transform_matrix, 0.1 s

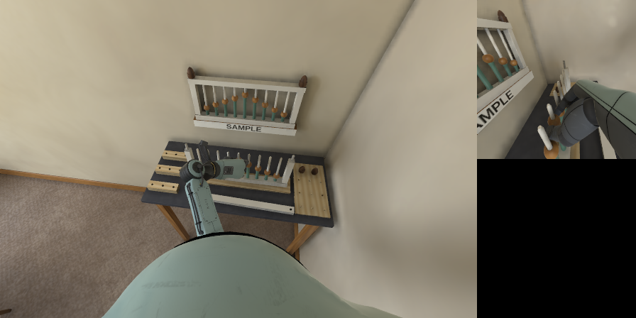R 630 -96 976, 68 -27 -68, -36 -93 1, 12, tips 20 35 149, 20 78 150, 9 53 81, -14 49 72. Base. Head -9 53. Camera 104 -12 1687, 60 -10 -79, -16 -99 0
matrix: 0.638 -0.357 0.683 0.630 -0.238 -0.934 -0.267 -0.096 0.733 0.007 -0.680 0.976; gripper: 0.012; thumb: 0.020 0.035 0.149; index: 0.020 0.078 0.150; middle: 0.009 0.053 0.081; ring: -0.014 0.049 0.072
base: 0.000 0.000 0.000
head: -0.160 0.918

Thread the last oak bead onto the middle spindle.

matrix: 0.638 -0.357 0.682 0.630 -0.239 -0.934 -0.265 -0.096 0.732 0.006 -0.682 0.976; gripper: 0.000; thumb: 0.021 0.039 0.148; index: 0.021 0.073 0.149; middle: 0.008 0.053 0.082; ring: -0.014 0.049 0.073
head: -0.159 0.918
